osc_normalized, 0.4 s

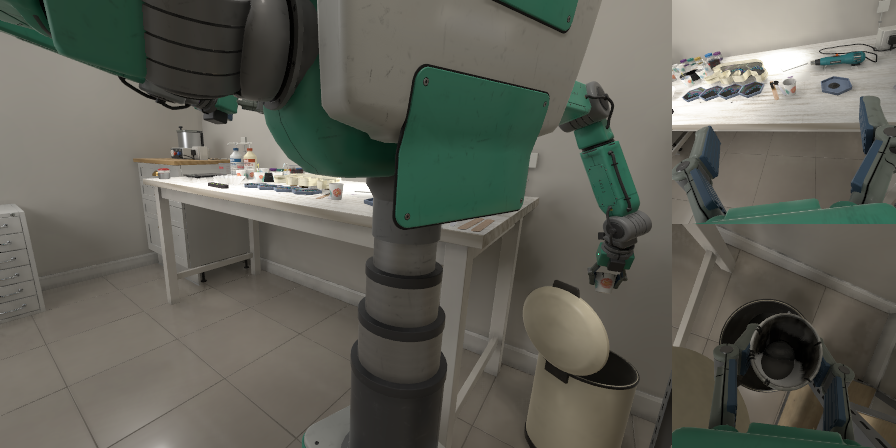R -39 -826 593, 20 -39 -90, -89 -45 0, 42. L 412 94 1054, 48 -86 -19, -87 -49 2, 116. Base. Camera -340 353 974, 81 -53 -23, -55 -84 1

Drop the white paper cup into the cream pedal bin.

[-0.034, 0.036, -0.511, 0.107, 0.066, 0.148, 0.28, 0.000, 0.000, 0.000, 0.000, 0.000, 0.000, -1.00, 0.000, 0.000, 0.000]
